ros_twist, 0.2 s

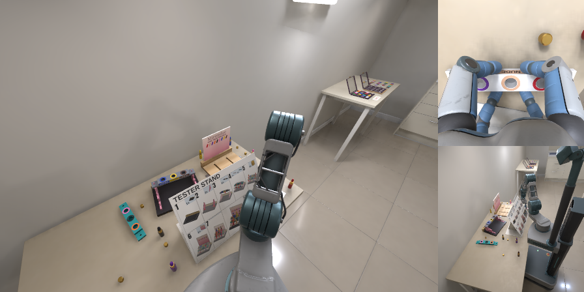R 420 -360 20, 0 0 -100, -95 32 0, 52, tips 0 -35 158, 35 0 158, 0 37 158, -37 0 157. Base. Camera 17 126 759, 70 -33 -63, -43 -90 0

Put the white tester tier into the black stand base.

twist: {linear: {x: 0.000, y: 0.000, z: 0.000}, angular: {x: 0.00, y: 0.00, z: 0.00}}
gripper: {position: 0.034}
thumb: {thumb_x: 0.000, thumb_y: 0.060, thumb_z: -0.030}
index: {index_x: -0.088, index_y: 0.000, index_z: -0.055}
middle: {middle_x: 0.000, middle_y: -0.088, middle_z: -0.054}
ring: {ring_x: 0.090, ring_y: 0.000, ring_z: -0.055}
cmd_vel: {linear: {x: 0.000, y: 0.000}, angular: {z: 0.00}}
